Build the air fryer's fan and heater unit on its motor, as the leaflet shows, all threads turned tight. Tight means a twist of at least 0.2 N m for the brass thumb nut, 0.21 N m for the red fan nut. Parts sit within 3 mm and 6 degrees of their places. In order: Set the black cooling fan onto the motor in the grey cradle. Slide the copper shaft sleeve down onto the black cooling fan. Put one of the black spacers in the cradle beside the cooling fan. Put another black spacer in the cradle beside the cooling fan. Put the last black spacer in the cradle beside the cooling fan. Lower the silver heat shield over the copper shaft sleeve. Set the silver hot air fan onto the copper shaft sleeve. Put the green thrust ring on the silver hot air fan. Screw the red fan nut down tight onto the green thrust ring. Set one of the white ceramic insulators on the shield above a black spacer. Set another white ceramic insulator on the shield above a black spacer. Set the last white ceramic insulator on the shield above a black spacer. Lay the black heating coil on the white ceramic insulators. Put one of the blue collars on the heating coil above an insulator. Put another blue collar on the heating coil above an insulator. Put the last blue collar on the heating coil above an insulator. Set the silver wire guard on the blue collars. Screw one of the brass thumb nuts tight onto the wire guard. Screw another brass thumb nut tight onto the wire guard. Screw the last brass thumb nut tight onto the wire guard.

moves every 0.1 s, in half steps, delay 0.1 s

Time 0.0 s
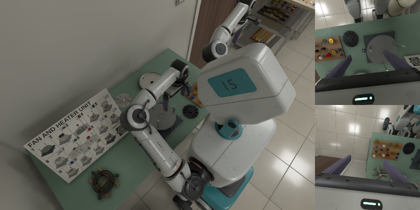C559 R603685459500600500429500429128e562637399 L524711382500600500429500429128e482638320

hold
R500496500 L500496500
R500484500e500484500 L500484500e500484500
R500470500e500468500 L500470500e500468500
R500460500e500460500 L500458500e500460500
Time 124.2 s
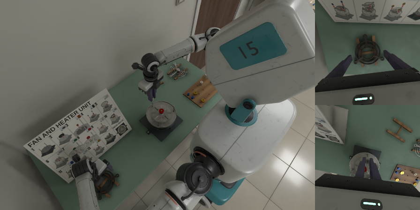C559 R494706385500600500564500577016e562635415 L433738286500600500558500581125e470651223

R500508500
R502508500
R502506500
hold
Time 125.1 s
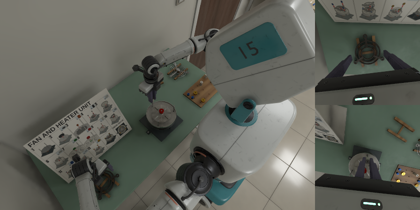C559 R494712385500600500564500577016e562638416 L433738286500600500558500581125e470651223

R498558500
R498548500
R500532500
R500518500
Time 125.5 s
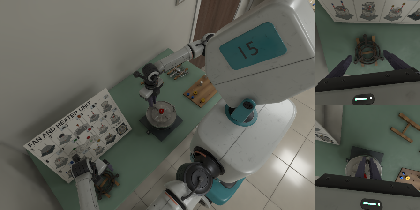C559 R494721385500600500564500577016e561642416 L433738286500600500558500581125e470651223

R500510500500500500510
R500504500500500500507
hold
hold
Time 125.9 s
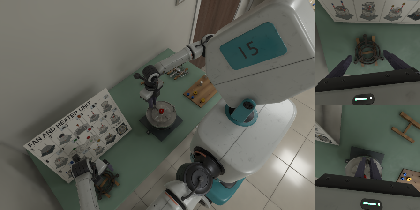C559 R494723385500600500564500577026e561644416 L433738286500600500558500581125e470651223

hold
hold
hold
hold
R500486500
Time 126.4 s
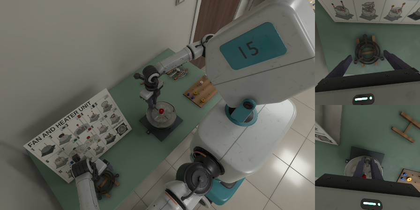C559 R494723385500600500564500577023e561644416 L433738286500600500558500581125e470651223

R500468500
R500444500
R502430500500500500504
R513436509
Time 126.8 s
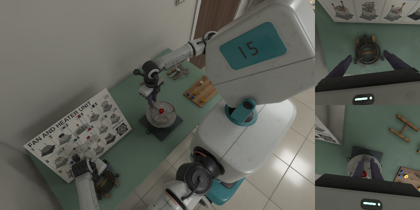C559 R494714385500600500564500577023e562640416 L433738286500600500558500581125e470651223

R526456519500498498500
R550484539500496498500
R572504557500494500500
R588518567500492500500
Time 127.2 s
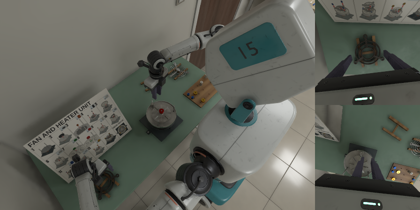C559 R502707391500600501562500578027e568635420 L433738286500600500558500581125e470651223

R592526569500492500500
R590530569500492498500
R590530567500492498500
R592530567500492498500e599514526
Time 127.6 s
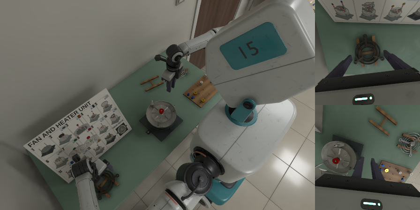C559 R525713409499600500557500582027e596639434 L433738286500600500558500581125e470651223

R592530569500494498500e600514517
R590528569500494498500e600514509
R590530569500492498500e599514502
R590528569500492500500
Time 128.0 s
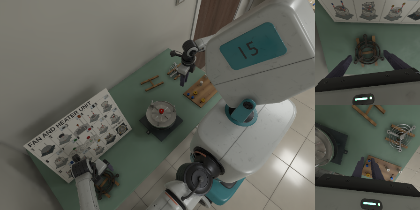C559 R543719422500600500553500585027e613642437 L433738286500600500558500581125e470651223

R592528569500492500500
R592530569500492498500
R590530569500492498500
R590528569502492500500
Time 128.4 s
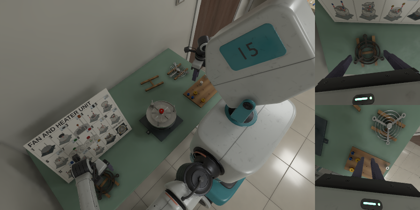C559 R565726440500600499546501589027e639647433 L433738286500600500558500581125e470651223

R587528565502494500500
R577526558502494498500e548504477
R559524548500494498500
R539520530500496500500
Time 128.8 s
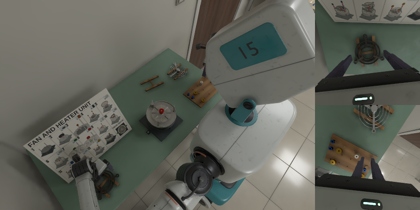C559 R581731452500600500542500591027e650649428 L433738286500600500558500581125e470651223

R522514516
R509508507
R502506504
hold
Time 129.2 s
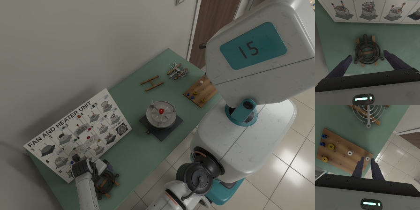C559 R586735455500600500541500591027e653649427 L433738286500600500558500581125e470651223

R500500500
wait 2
R500514500500490500500
R500530498500482500500
R500534498
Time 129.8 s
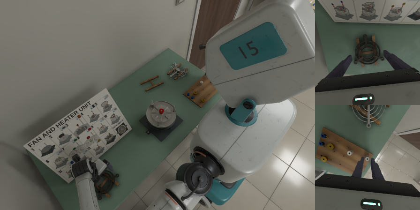C559 R586737455500600500537500593027e652650427 L433738286500600500558500581125e470651223

R500528500
R500518500
R500508500
R500504500
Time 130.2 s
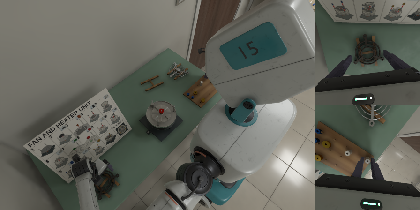C559 R586742455500600500534500594027e651651428 L433738286500600500558500581125e470651223

hold
hold
R500498500500498500473
hold
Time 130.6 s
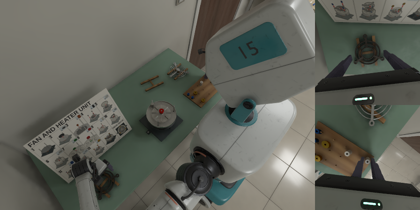C559 R586743455500600500534500594027e651651428 L433738286500600500558500581125e470651223

R500500500
hold
hold
hold
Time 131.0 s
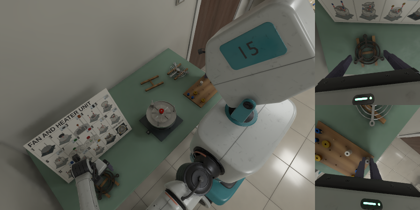C559 R585742455500600500533500594017e651651428 L433738286500600500558500581125e470651223

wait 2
R500486498
R493468491
R472454467500496500500
R452446443500490500500
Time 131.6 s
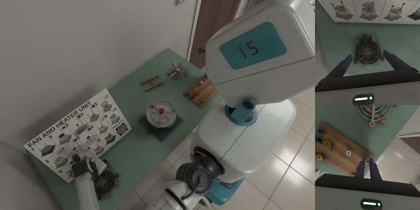C559 R585739454500600500533500594017e652650427 L433738286500600500558500581125e470651223

R437446422500486498500e467484516
R430452411500486498500e454480523 Le500498500
R426458407498486500500e442478524
R426460407498484500500e432482525
